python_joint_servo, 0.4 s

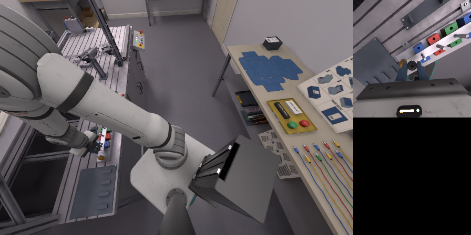R joints -31 25 129 1 26 -165, 404 209 97, 0 1 -100, 27 -96 -1, 25. Torso joints 517. Base. Camera -39 96 734, 28 -40 -87, -82 -57 0
arm.servo_j([-0.544, 0.443, 2.245, 0.011, 0.451, -2.877])
arm.gripper.move(0.025)
torso.move(0.517)
base.move(0.000, 0.000, 0.000)

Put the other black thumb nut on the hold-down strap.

arm.servo_j([-0.545, 0.453, 2.243, 0.008, 0.444, -2.875])
arm.gripper.move(0.000)
